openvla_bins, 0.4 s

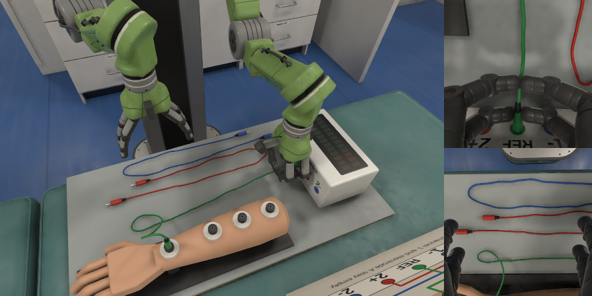R -150 -23 640, 0 65 76, 93 -28 24, 126, tips 18 -74 147, 18 74 147, -18 74 147, -18 -74 147. L 152 57 702, -1 65 76, -35 -71 61, 0, tips 18 8 131, 18 -5 131, -18 -10 129, -18 11 129. Base. Camera 612, 0 -65 -76

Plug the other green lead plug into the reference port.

128 128 128 128 128 128 255 128 128 128 128 128 128 128 128 128 128 128 128 128 128 128 128 128 128 47 128 138 131 128 113 132 128 116 133 128 140 133 128 128 128
